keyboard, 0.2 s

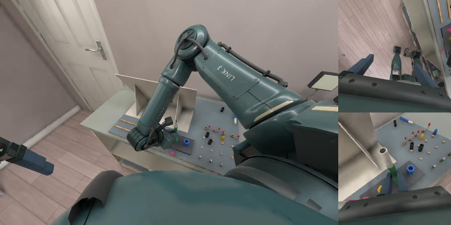R 23 451 297, 56 64 52, 68 0 -74, 14. L -302 244 50, 0 100 0, 89 0 45, 110. Base. Head -27 46. Camera 555, 0 72 69, 100 0 0

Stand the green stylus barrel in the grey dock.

R> f10 x14
